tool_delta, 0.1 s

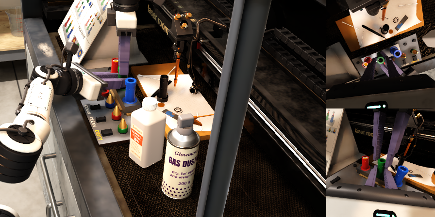R -52 669 1092, 68 32 66, 70 0 -72, 24. L -54 625 1091, 0 100 0, 13 0 -99, 36. Base. Camera 726, 5 57 82, 100 -8 0

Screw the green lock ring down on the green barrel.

R500500500500500500487 L500500500500500443500
